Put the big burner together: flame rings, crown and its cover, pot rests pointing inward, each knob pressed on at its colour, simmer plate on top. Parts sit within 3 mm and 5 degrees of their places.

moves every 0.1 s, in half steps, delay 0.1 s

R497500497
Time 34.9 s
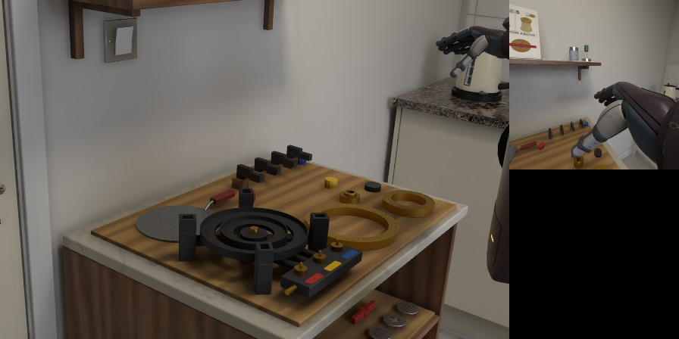C521 R600561579425562521493461592081t513490603i518589604m503590605r489590602l476588586e685585531

R497498500501500498500
R496496505505500497500
R497490513515502491500e504486498
R497484523524502486500e505474497
R498478532533502478500e502464501
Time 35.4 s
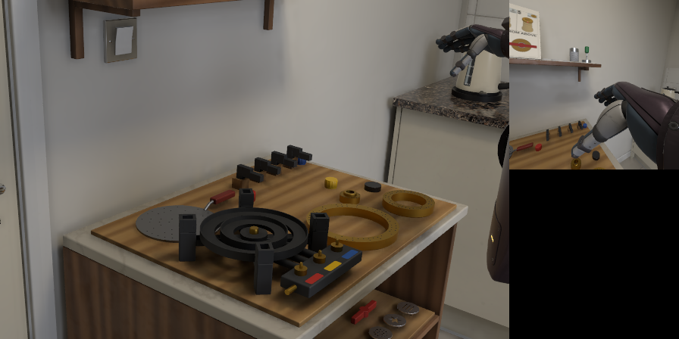C521 R600560580426563524492457590081t513490603i518589604m503590605r489590602l476588586e685583531

R494472539545500469500e500454503
R491468547554500461500e499446504
R488464550563498453500e495436503
R482460552572496442500e492430507
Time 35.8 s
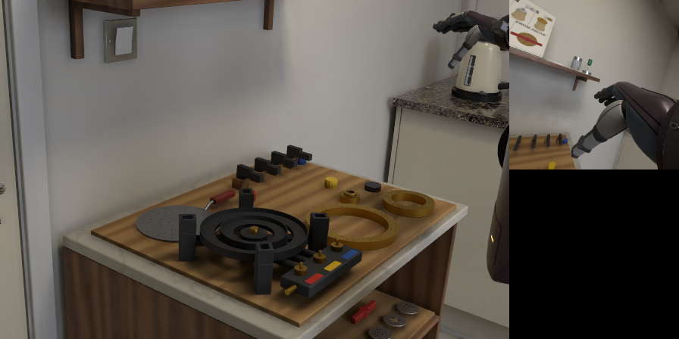C521 R600555589440567543482436574081t513490603i518589604m503590605r489590602l476588586e686574531

R473460550579494430500e485420509
R462464547585490422500e478416511
R449472544593484410500e470414515
R439486538593476400500e461416520
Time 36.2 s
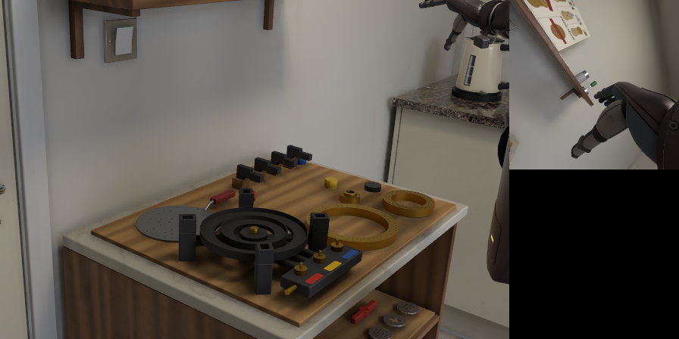C521 R597548599463559571451422539081t513490603i518589604m503590605r489590602l476588586e683558533

R429504531594470393500e451416522
R424526524596462387500e443418523
R421552516595454379500e432422527
R426580512590446375500
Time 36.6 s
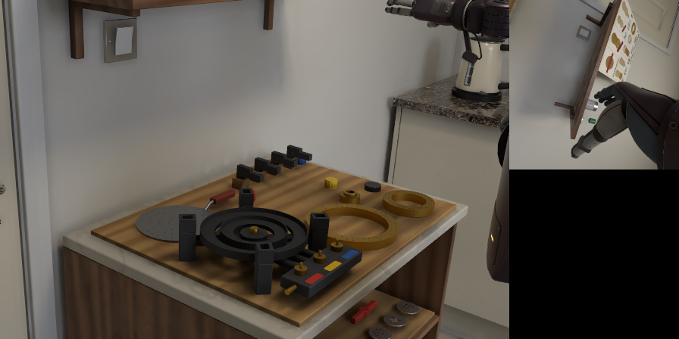C521 R583546608476516596404479480081t513490603i518589604m503590605r489590602l476588586e673540537

R437604508585436371500
R458624505575430371500
R486638502564426372500
R513642503553422373500
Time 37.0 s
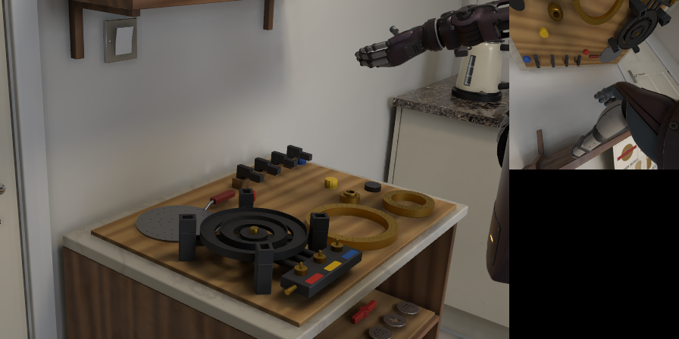C521 R570565610440498580446574461081t513490603i518589604m503590605r489590602l476588586e657527543

R542638505542420377500e414480536
R565626509530422383500e420490536
R582610512520426388500e422496533
R591590514511432394500e424502531
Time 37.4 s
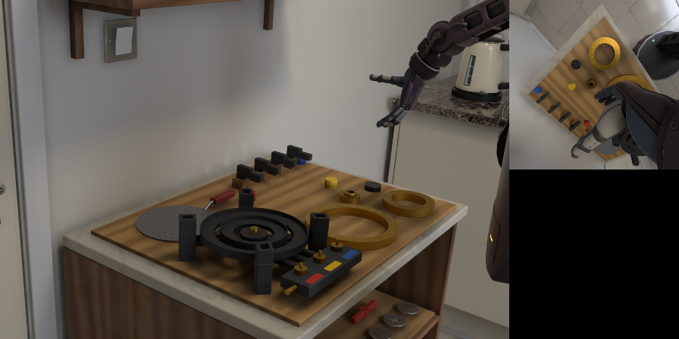C521 R576594610420541543539591486081t513490603i518589604m503590605r489590602l476588586e640521550

R593568515505440401500
R590546516500448413500
R580528515498456426500
R566514514495466439500e463512517
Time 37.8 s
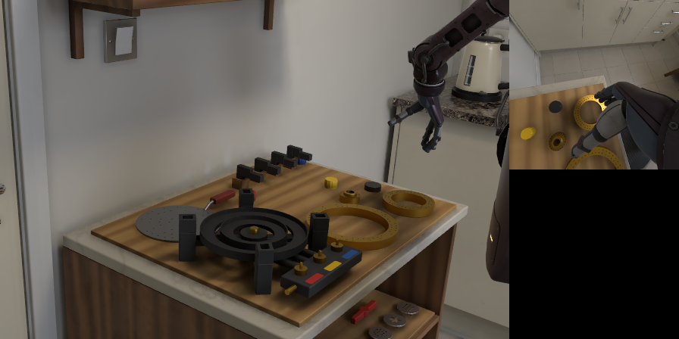C521 R596611613452586516587545519081t513490603i518589604m503590605r489590602l476588586e625522555

R552506511495474452500e475514516
R538504507496482466500e481510511
R520500503498490480500e487506507
R507498501
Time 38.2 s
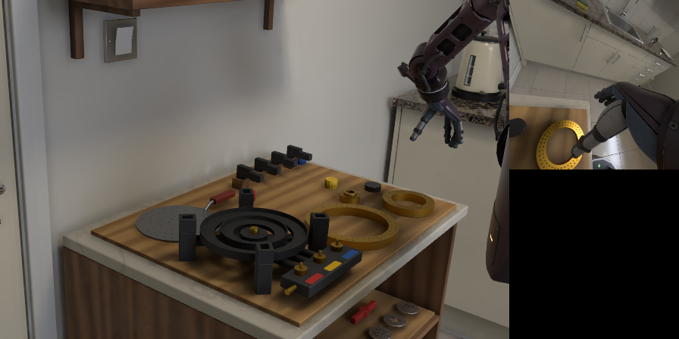C521 R608613615480598506592516536081t513490603i518589604m503590605r489590602l476588586e619524557

hold
R500500497
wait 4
R498498496
hold
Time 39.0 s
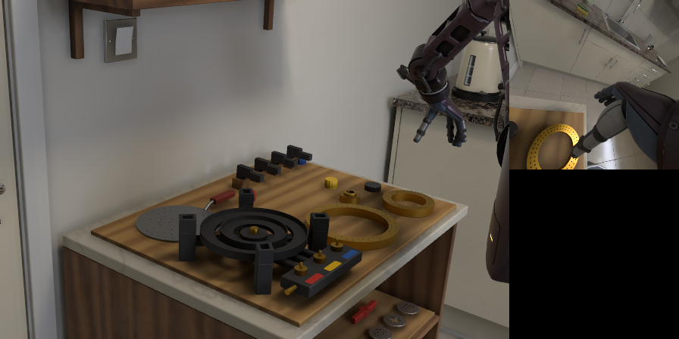C521 R610614616486599505592511538081t513490603i518589604m503590605r489590602l476588586e618524557

hold
hold
R500516497t500505501i500495501m500494500r500494500l500496502
R500538497501500498500t500512501i500488501m500488500r500488500l500491504
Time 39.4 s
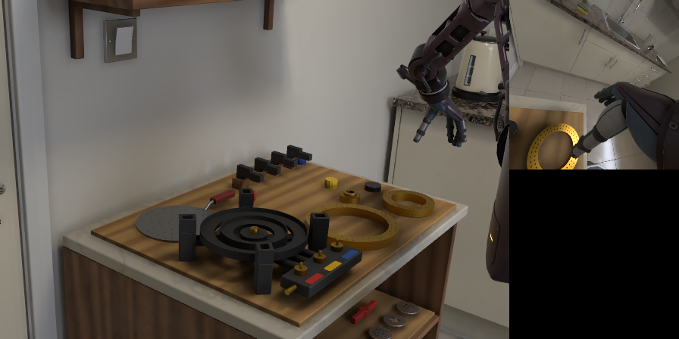C521 R610614615486599505592511538081t513490603i518589604m503589605r489590602l476588586e618524557

R498564499i500487501m500488500r500488500
R498580499t500512500i500489500m500488500r500488500l500494503
R498584499t500512500i500489500m500488500r500488500l501486502
R500580497t500512500i500489500m500488500r500488500l501483502
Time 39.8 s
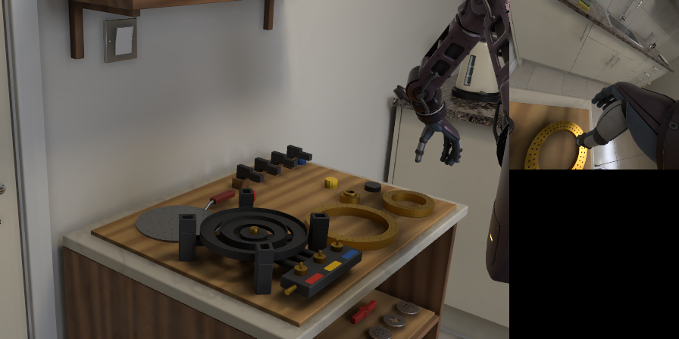C521 R610627615487599506592510538057t513504604i518573606m503574605r490574602l476579590e615529562

R501562498t500512500i500489500m500488500r500489500
R500542497t501513498i500495499m500497499r500495500l500497500
R500522497t500502500i500496500m500496500r500496500l500499500
R500510497t500503500i500496500m500498500
